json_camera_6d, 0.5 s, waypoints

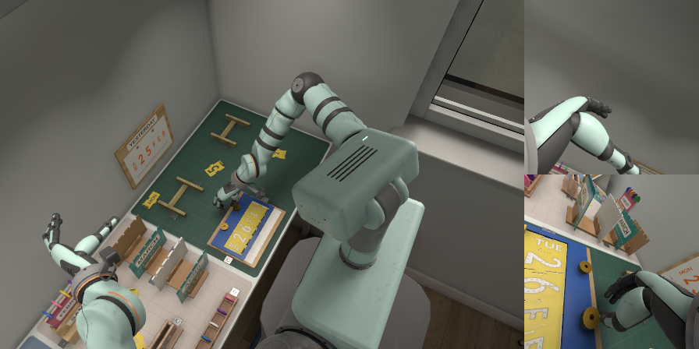R -115 104 1324, 0 55 83, -96 24 -16, 20, tips 12 26 103, 20 59 105, 6 59 105. L -306 80 679, 1 -64 77, 100 2 0, 81, tips 13 10 103, 18 -89 104, 3 -89 105. Base. Camera 1196, 0 -55 -83
{"right": {"position": [-0.115, 0.104, 1.324], "rotation": [0.289, 0.799, -0.527, -0.957, 0.241, -0.158], "gripper": 0.020, "thumb": [0.012, 0.026, 0.103], "index": [0.020, 0.059, 0.105], "middle": [0.006, 0.059, 0.105]}, "left": {"position": [-0.306, 0.080, 0.679], "rotation": [0.014, -0.765, -0.644, 1.000, 0.018, 0.000], "gripper": 0.081, "thumb": [0.013, 0.010, 0.103], "index": [0.018, -0.089, 0.104], "middle": [0.003, -0.089, 0.105]}, "base": [0.000, 0.000, 0.000]}

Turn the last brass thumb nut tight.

{"right": {"position": [-0.092, 0.114, 1.318], "rotation": [0.289, 0.799, -0.527, -0.957, 0.242, -0.158], "gripper": 0.029, "thumb": [0.012, 0.016, 0.105], "index": [0.020, 0.059, 0.105], "middle": [0.006, 0.059, 0.105]}, "left": {"position": [-0.304, 0.079, 0.679], "rotation": [0.015, -0.766, -0.642, 1.000, 0.019, 0.001], "gripper": 0.081, "thumb": [0.013, 0.010, 0.103], "index": [0.018, -0.089, 0.104], "middle": [0.003, -0.089, 0.105]}, "base": [0.000, 0.000, -0.001]}
